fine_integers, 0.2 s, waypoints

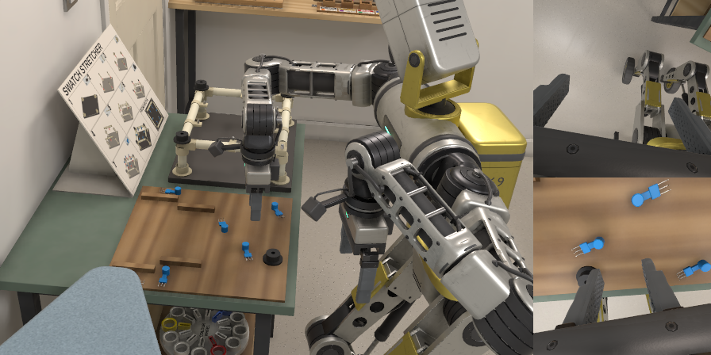R 356 -69 92, 0 -1 -100, -4 -100 1, 43. L 239 295 223, 0 0 -100, 0 -100 0, 110. Base. Camera 508 1121 920, -12 -84 -53, -99 11 5
35572,-6930,9249,31355,-683,-58,4323,23906,29550,22312,31414,20,-8,11000,0,0,0

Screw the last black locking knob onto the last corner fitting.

33157,-2552,7549,31217,3696,-107,4323,23903,29548,22320,31406,19,-6,11000,-1,0,0
